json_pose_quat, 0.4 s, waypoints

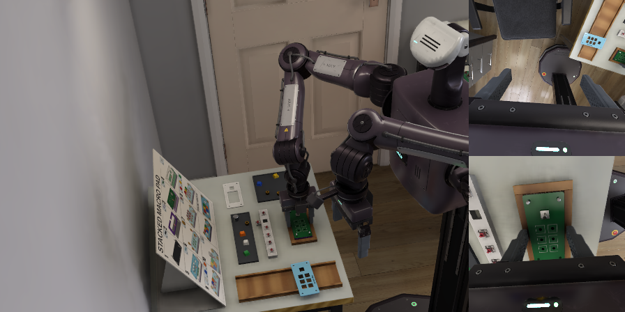R 340 -254 29, 0 0 -100, -98 22 0, 61. L 403 193 442, 0 0 -100, 0 -100 0, 110. Base. Camera 877 1077 1532, -20 -74 -65, -94 33 -9
{"right": {"position": [0.340, -0.254, 0.029], "rotation": [0.001, 0.626, -0.780, -0.002], "gripper": 0.061}, "left": {"position": [0.403, 0.193, 0.442], "rotation": [0.000, -1.000, 0.000, 0.001], "gripper": 0.110}, "base": [0.000, 0.000, 0.000]}

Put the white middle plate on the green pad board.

{"right": {"position": [0.340, -0.254, 0.036], "gripper": 0.066}, "left": {"rotation": [0.000, -1.000, 0.000, 0.000]}}
